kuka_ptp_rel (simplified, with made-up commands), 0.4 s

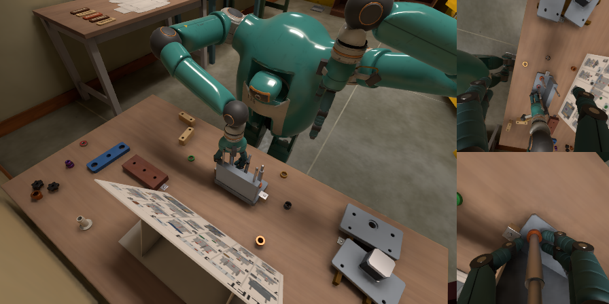R joints 105 30 -92 98 -85 71 139, 397 31 53, 0 0 -100, -64 77 0, 28, tips 0 -23 145, 12 22 147, -12 21 146. L joints 113 83 -61 122 -55 104 83, 319 224 333, 1 0 -100, 98 22 0, 126, tips 0 75 145, 12 -74 147, -12 -74 147. Torso joints 473. Base. Camera 821 271 682, -56 -34 -75, -57 82 6

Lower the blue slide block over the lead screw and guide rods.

R: PTP_REL {A1 4.89, A2 2.80, A3 4.34, A4 1.20, A5 5.80, A6 4.92, A7 -0.97}
R: GRIP(28.1)
